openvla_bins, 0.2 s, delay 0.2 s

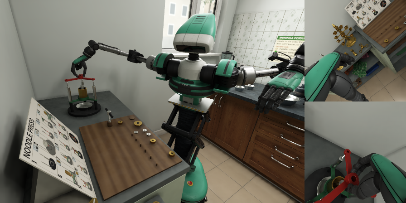R -494 -182 1045, -5 92 40, -94 8 -32, 26, tips 15 26 124, 24 67 125, 6 67 125, -10 43 56, -22 41 51. L 435 16 571, -5 92 39, 90 -12 42, 96, tips 15 12 123, 21 -106 124, 4 -106 125, -13 -107 122, -28 -104 102. Base. Camera 539, 5 -92 -39

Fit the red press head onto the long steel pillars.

127 130 129 128 128 128 29 128 128 128 128 128 128 128 128 128 128 128 128 128 128 128 128 128 128 128 128 128 255 128 128 128 128 128 128 128 128 128 128 128 128 128 128 128 128 128 128
